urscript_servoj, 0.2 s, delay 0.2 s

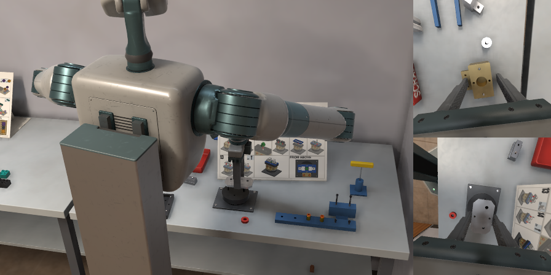R joints 63 29 -96 113 -120 83 -13, 468 -87 944, 0 -1 -100, 98 18 0, 57. L joints 58 53 -88 83 72 -65 50, 585 426 882, 0 1 -100, -28 96 1, 80. Torso joints 930. Base. Camera -896 -624 2019, 77 37 -52, 41 -91 -4
servoj([1.0981, 0.5021, -1.6724, 1.9664, -2.0917, 1.4441, -0.2335]) # right
rq_move(141) # right
servoj([1.0132, 0.9235, -1.5292, 1.4435, 1.2609, -1.1336, 0.8706]) # left
rq_move(96) # left
set_torso([0.930])
set_base([0.000, 0.000, 0.0000])

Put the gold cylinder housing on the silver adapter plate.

servoj([1.0814, 0.4770, -1.6791, 1.9497, -2.1049, 1.4321, -0.2408]) # right
rq_move(160) # right
set_base([0.000, 0.000, 0.0003])
